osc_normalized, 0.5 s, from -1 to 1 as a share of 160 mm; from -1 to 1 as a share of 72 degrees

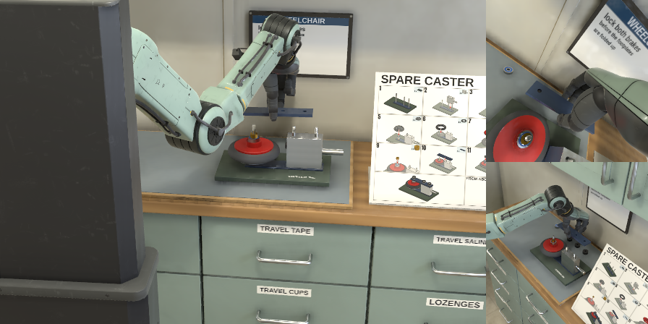R 743 -262 1041, -1 0 -100, 100 -3 -1, 34, tips 19 30 149, 31 83 150, 8 83 149, -13 51 67. Base. Camera -1099 -354 1788, 90 8 -43, 9 -100 0

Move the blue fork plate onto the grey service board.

[0.286, 0.106, -0.528, 0.000, 0.000, 0.000, 0.66, 0.000, 0.000, 0.000, 0.000, 0.000, 0.000, 0.000, 0.000, 0.000, 0.000, 0.000, 0.000, 0.000, 0.000, 0.000]
